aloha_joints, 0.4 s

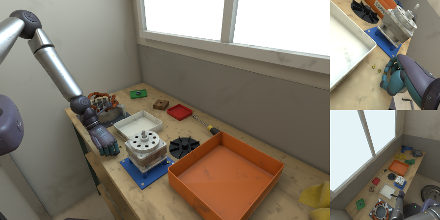R joints -49 75 -36 121 13 3 99, 382 -53 815, 0 0 -100, 20 -98 0, 1, tips 18 35 106, 19 56 107, 7 45 65, -10 42 57, -22 41 53. Torso joints 798. Base. Camera 221 -652 1360, 51 69 -51, 78 -62 -5
[-0.848, 1.307, -0.629, 2.109, 0.228, 0.055, 1.722, 0.01, 0.018, 0.035, 0.106, 0.019, 0.056, 0.107, 0.007, 0.045, 0.065, -0.010, 0.042, 0.057, -0.022, 0.041, 0.053, 0.798, 0.000, 0.000, 0.000]

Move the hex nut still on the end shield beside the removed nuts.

[-0.848, 1.308, -0.628, 2.109, 0.227, 0.055, 1.721, 0.05, 0.018, 0.031, 0.106, 0.019, 0.059, 0.107, 0.007, 0.045, 0.064, -0.010, 0.043, 0.057, -0.021, 0.041, 0.053, 0.798, 0.000, 0.000, 0.000]
